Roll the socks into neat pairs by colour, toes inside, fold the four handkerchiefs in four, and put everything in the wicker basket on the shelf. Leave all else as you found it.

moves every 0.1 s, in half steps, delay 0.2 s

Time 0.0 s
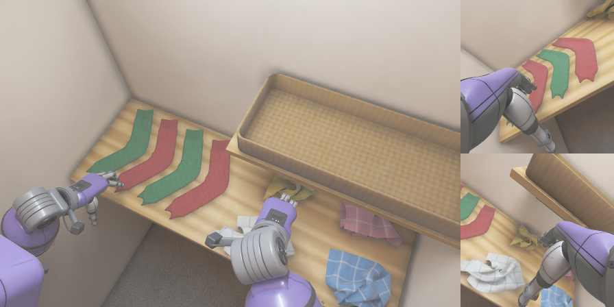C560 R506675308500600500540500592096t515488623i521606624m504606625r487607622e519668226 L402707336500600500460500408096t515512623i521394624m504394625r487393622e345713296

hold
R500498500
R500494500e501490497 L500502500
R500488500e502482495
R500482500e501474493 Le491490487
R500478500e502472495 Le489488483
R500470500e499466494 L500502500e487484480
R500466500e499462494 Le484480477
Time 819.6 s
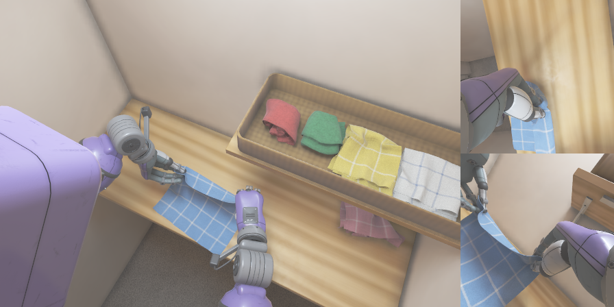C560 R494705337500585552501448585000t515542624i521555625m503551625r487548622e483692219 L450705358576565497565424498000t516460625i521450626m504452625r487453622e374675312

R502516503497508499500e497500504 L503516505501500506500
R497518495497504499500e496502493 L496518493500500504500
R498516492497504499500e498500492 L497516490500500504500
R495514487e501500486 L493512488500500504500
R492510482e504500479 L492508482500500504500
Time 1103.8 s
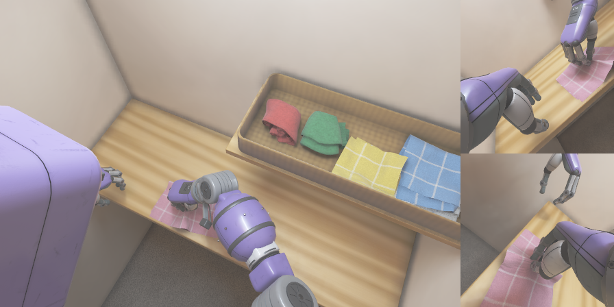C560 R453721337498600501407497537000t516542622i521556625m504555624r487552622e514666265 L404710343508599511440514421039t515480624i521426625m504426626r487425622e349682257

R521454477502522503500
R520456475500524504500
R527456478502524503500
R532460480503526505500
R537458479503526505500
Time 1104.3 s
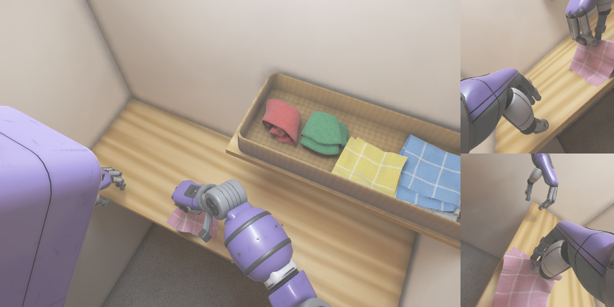C560 R458710331494600504417493555000t516542622i521556625m504555624r487552622e524665255 L404710343508599511440514421039t515480624i521426625m504426626r487425622e349682257

R535462480502526503500
R536460482504526503500
R533462481504526503500
R535460480502526503500
R533462481502526503500
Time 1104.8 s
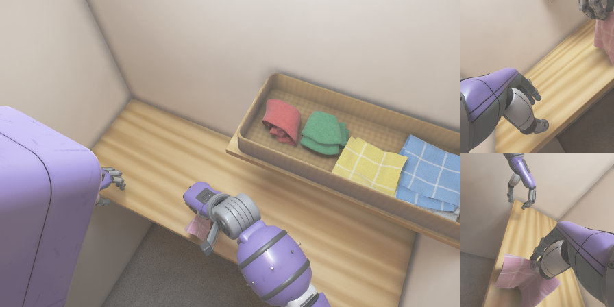C560 R466700327492599508431489571000t516542622i521556625m504555624r487552622e530664247 L404710343508599511440514421039t515480624i521426625m504426626r487425622e349682257

R521476488501516502500
hold
R500500500500500500500
hold
hold
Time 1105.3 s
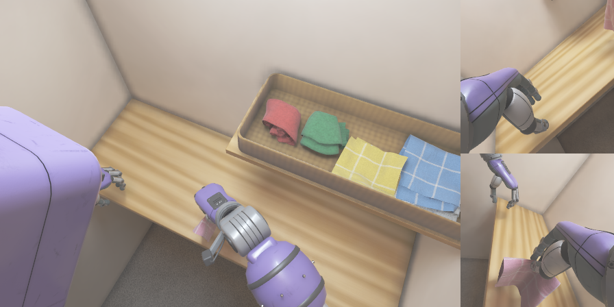C560 R473693323492599511444486582000t516542622i521556625m504555624r487552622e534662240 L404710343508599511440514421039t515480624i521426625m504426626r487425622e349682257

hold
hold
hold
hold
hold
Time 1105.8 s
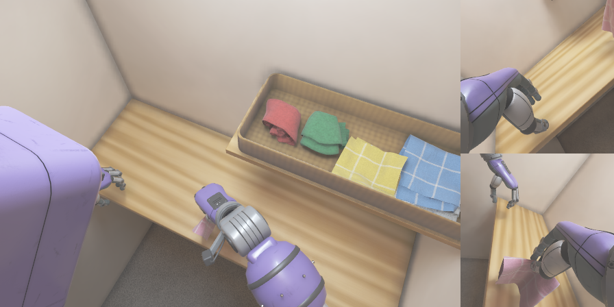C560 R473693323492599511444486581000t516542622i521556625m504555624r487552622e534662240 L404710343508599511440514421039t515480624i521426625m504426626r487425622e349682257

hold
hold
hold
hold
hold
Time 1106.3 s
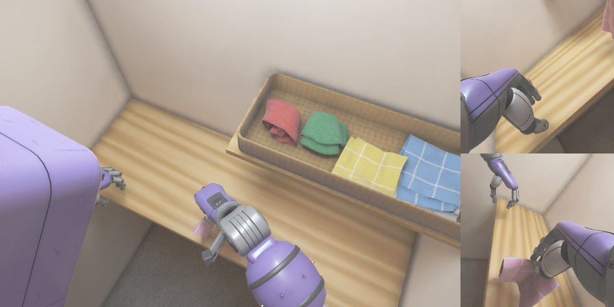C560 R473693323492599511444486581000t516542622i521556625m504555624r487552622e534662240 L404710343508599511440514421039t515480624i521426625m504426626r487425622e349682257

hold
hold
hold
hold
hold
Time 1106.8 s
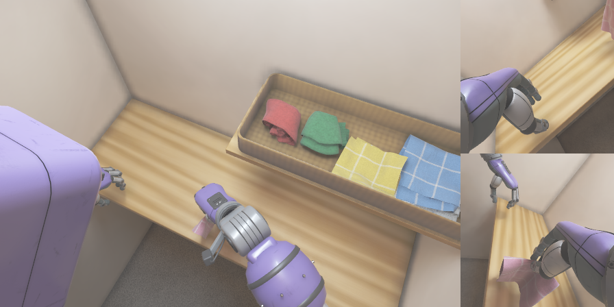C560 R473693323492599511444486581000t516542622i521556625m504555624r487552622e534662240 L404710343508599511440514421039t515480624i521426625m504426626r487425622e349682257

hold
hold
hold
hold
hold
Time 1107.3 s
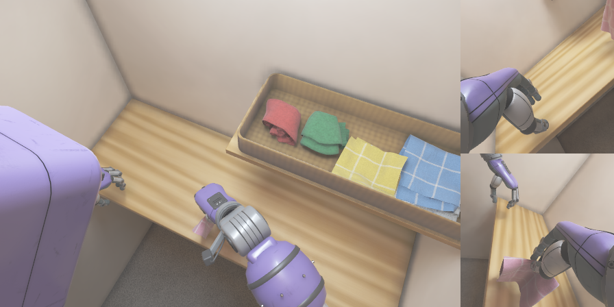C560 R473693323492599511444486581000t516542622i521556625m504555624r487552622e534662240 L404710343508599511440514421039t515480624i521426625m504426626r487425622e349682257

hold
Re475530493
Re452556488
Re438566487
Re432562490
Re427558493
Re422554496
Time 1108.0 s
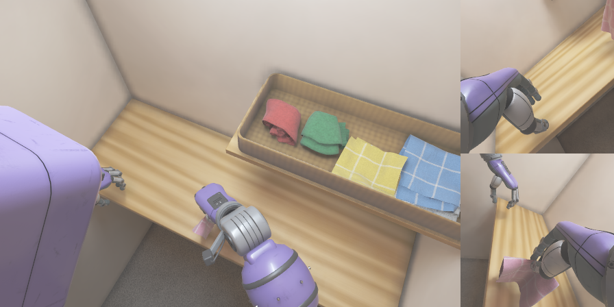C560 R473693323491599511444486581000t516542622i521556625m504555624r487552622e523674237 L404710343508599511440514421039t515480624i521426625m504426626r487425622e349682257

Re415550500
Re421540503
hold
hold
hold
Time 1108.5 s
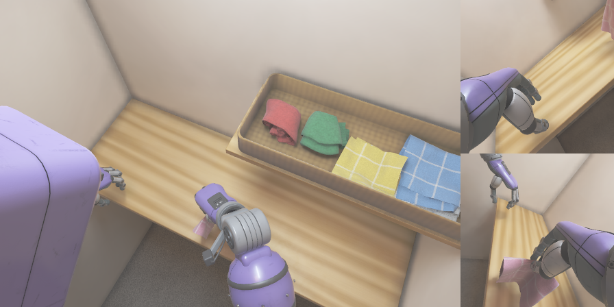C560 R473693323491599511444486581000t516542622i521556625m504555624r487552622e507684237 L404710343508599511440514421039t515480624i521426625m504426626r487425622e349682257

hold
hold
hold
hold
hold
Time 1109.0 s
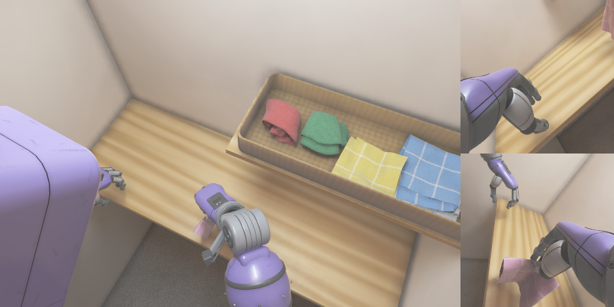C560 R473693323492599511444486581000t516542622i521556625m504555624r487552622e505685237 L404710343508599511440514421039t515480624i521426625m504426626r487425622e349682257

hold
R531484490506510503500
R562468479513520507500
R579458469517524509500e518502437
R579458469518524508500
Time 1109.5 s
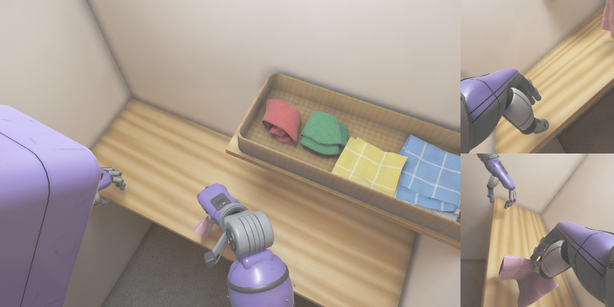C560 R478690322491598516450481584000t516542622i521556625m504555624r487552622e507685232 L404710343508599511440514421039t515480624i521426625m504426626r487425622e349682257

R577460473517524506500
R578460472516526507500
R578460472516526507500
R576458471516526507500e502496455
R570448474512526505500e504496475
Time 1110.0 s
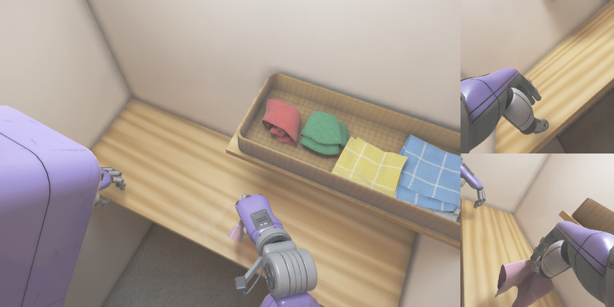C560 R496680315489594532469467589000t516542622i521556625m504555624r487552622e510684220 L404710343508599511440514421039t515480624i521426625m504426626r487425622e349682257

R570436477508528502500
R569430480506530499500
R568430478506532499500
R570426477506532499500
R563428478505530502500
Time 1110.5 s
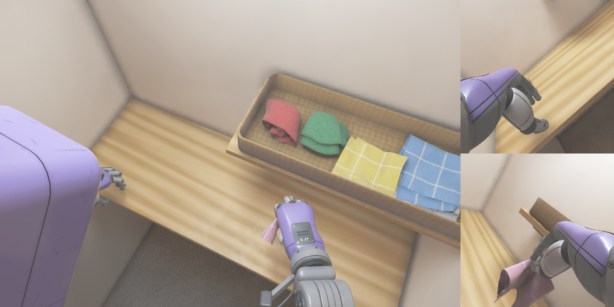C560 R515664310496591542492458590000t516542622i521556625m504555624r487552622e513682214 L404710343508599511440514421039t515480624i521426625m504426626r487425622e349682257

R549426489503524501500e540474535
R527428499500518500500
R515428506497514499500
R513428507497514499500
R515426506500514500500
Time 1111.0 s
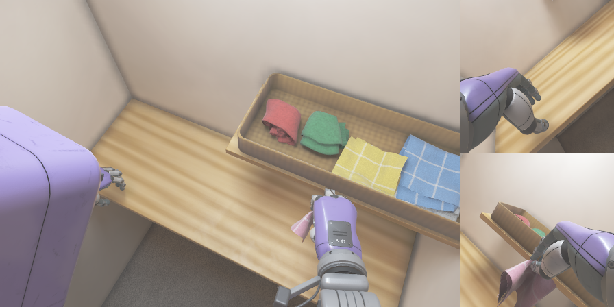C560 R527646306505589545511455589000t516542622i521556625m504555624r487552622e523676221 L404710343508599511440514421039t515480624i521426625m504426626r487425622e349682257

R515432506500512500500
R517444506498514501500
R520460512496516500500
R521470513496518500500e528458521
R522472515498518501500e532452507
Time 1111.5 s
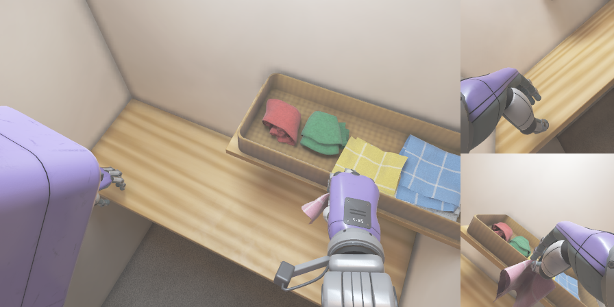C560 R532629308511590542524457587000t516542622i521556625m504555624r487552622e537660234 L404710343508599511440514421039t515480624i521426625m504426626r487425622e349682257

R521472513498518501500e534446499
R523474512498516501500e530446497
R532482512495514503500e521458500
R544494512493510504500
R550502511490506503500
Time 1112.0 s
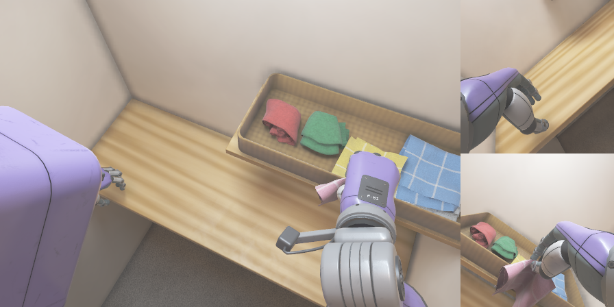C560 R538622311516591537536459584000t516542622i521556625m504555624r487552622e543650235 L404710343508599511440514421039t515480624i521426625m504426626r487425622e349682257

R548504512492504502500
R535510522493504504500
R524516535491502505500
R519520542490500503500
R519520542492500502500
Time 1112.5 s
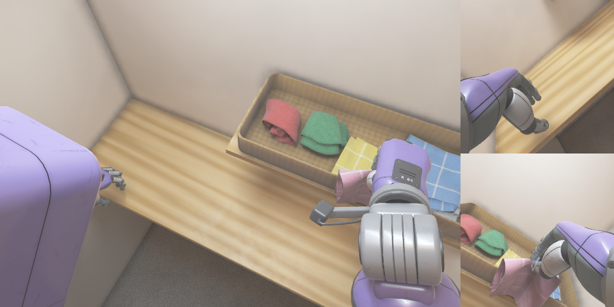C560 R548624315514595530542467585000t516542622i521556625m504555624r487552622e545645236 L404710343508599511440514421039t515480624i521426625m504426626r487425622e349682257

R517526543491500505500
R517532543488500507500
R517532543487500505500
R517532539489500504500
R509520525493500504500
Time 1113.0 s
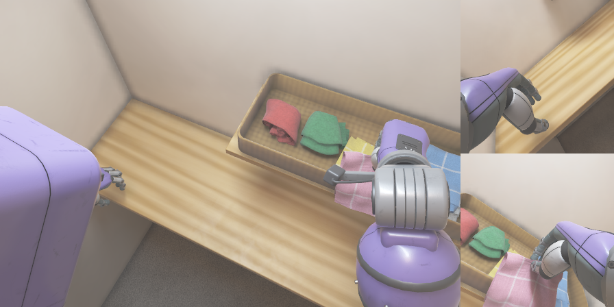C560 R553631327509598519543479588000t516542622i521556625m504555624r487552622e543643245 L404710343508599511440514421039t515480624i521426625m504426626r487425622e349682257

R505508509
hold
hold
hold
hold
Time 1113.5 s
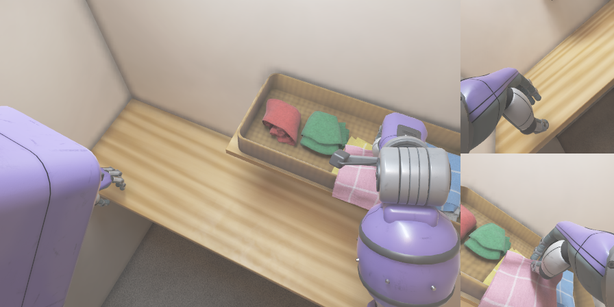C560 R555634330507599516543483589000t516542622i521556625m504555624r487552622e543643248 L404710343508599511440514421039t515480624i521426625m504426626r487425622e349682257

hold
hold
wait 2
R506510515498500501500
R512520530495500503500
R515526540493500504500
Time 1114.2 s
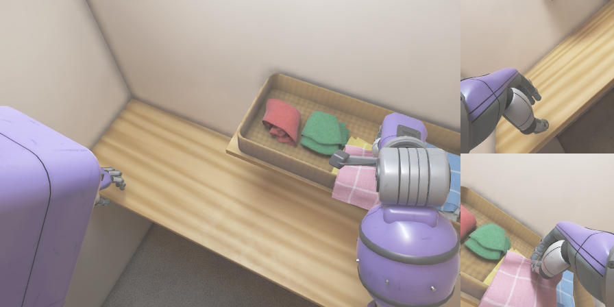C560 R555634330507599515543483589000t516542622i521556625m504555624r487552622e543643248 L404710343508599511440514421039t515480624i521426625m504426626r487425622e349682257

R517524539494500501500
R515522535
R515522531502500499500
R512522530506500499500
R511522528505500497500
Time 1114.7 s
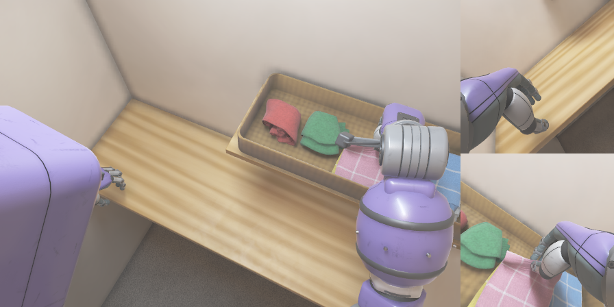C560 R559640339505599511543488589000t516542622i521556625m504555624r487552622e541642254 L404710343508599511440514421039t515480624i521426625m504426626r487425622e349682257

R511520524505500497500
R508518518
R506518515
R505516513502500499500
hold
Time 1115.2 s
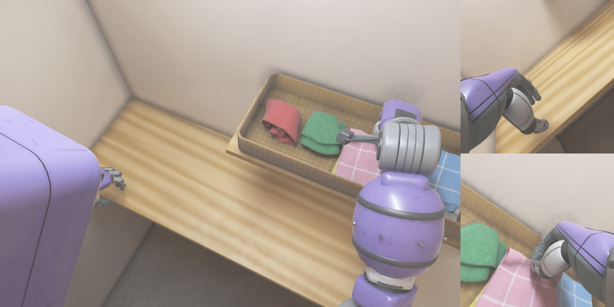C560 R561646345507599515543484589000t516542622i521556625m504555624r487552622e539644256 L404710343508599511440514421039t515480624i521426625m504426626r487425622e349682257

R502504503502502499500
R500500500
hold
hold
R499502498498500501500
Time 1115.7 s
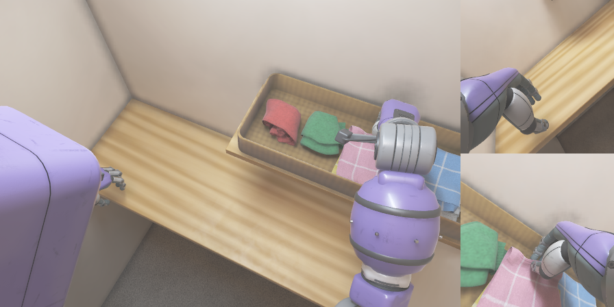C560 R562647347507598516544483588000t516542622i521556625m504555624r487552622e538645256 L404710343508599511440514421039t515480624i521426625m504426626r487425622e349682257

R499506498497500502500
R499508498495500503500
R499506498t501509497
R498504497497498502500t501508498i499493498m500499500
Rt501507498
R500500496498500501500t500503499i499496499m501500500r500502500
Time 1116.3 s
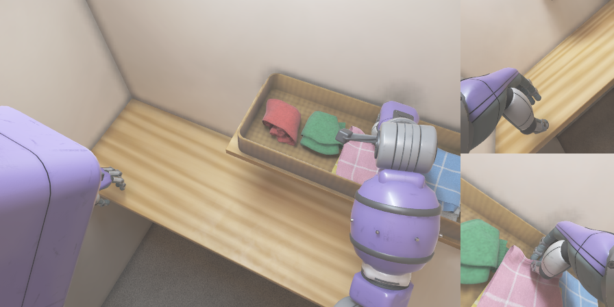C560 R562648346506599513544486589000t516542622i521556625m504555624r487552622e538645256 L404710343508599511440514421039t515480624i521426625m504426626r487425622e349682257

Rt500497500i500500499m500502500r500506500
Rt500490502i500505500m500506501r500509500
R499500498497500499500t500492502i500504500m500504501r500507500
R498496497t500490502i500508501m500506501r500508500
R497492495498500501500t500496500i500503500m500502500r500503500
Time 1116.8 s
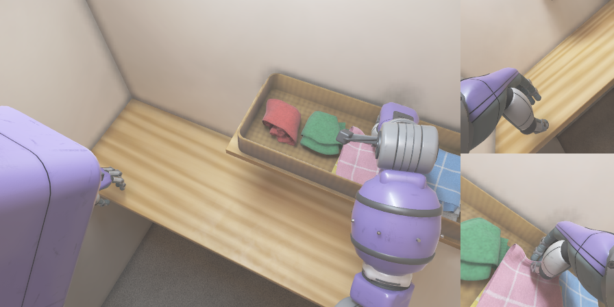C560 R561648345505599512544487589006t515537623i521558625m504559625r487558622e538644256 L404710343508599511440514421039t515480624i521426625m504426626r487425622e349682257

R497490495498500501500t500494500i500505500m500505500r500505500
R500488496497500502500t500499500i500501500m500501500r500501500
R499482498t500497500i500503500m500503500r500503500
R499474498t500498500i500502500m500502500r500502500
R499470498498500501500
